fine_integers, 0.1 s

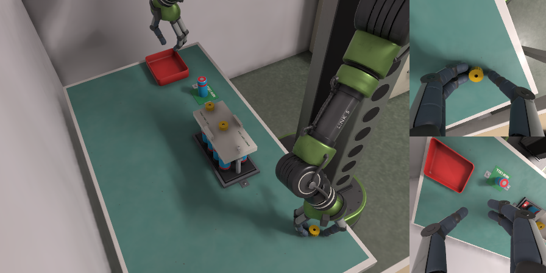R 363 -285 904, 0 0 -100, -58 82 0, 35, tips 0 -26 145, 12 26 146, -12 26 146. L 263 359 717, 0 0 -100, -78 62 0, 35, tips 0 27 145, 12 -25 146, -12 -24 146. Base. Camera 635 618 1557, -24 -60 -76, -90 43 -6
36276,-28461,90416,-9491,29947,-4,3480,0,-2632,14531,1151,2558,14632,-1152,2558,14632,26255,35854,71663,13677,-28249,9,3483,0,2719,14534,1151,-2550,14646,-1152,-2398,14639,0,0,0

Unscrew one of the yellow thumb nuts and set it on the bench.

36296,-28436,90414,-9490,29942,-3,3542,0,-2660,14537,1152,2595,14640,-1151,2595,14640,26189,35811,72222,13676,-28245,13,3957,0,3062,14515,1151,-2796,14696,-1151,-2466,14678,6,-14,-4
